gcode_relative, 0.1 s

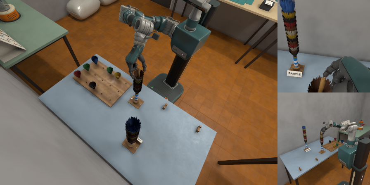R 579 40 346, 2 45 -89, 100 -9 -2, 43, tips 15 7 124, 15 87 126, 6 43 74, -10 41 65, -22 39 59. Base. Camera 904 331 898, -38 -32 -87, -72 69 6

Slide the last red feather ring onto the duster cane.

G91 G1 X0.0 Y-5.6 Z1.7 A-0.2 B0.0 C-0.3 S43.2
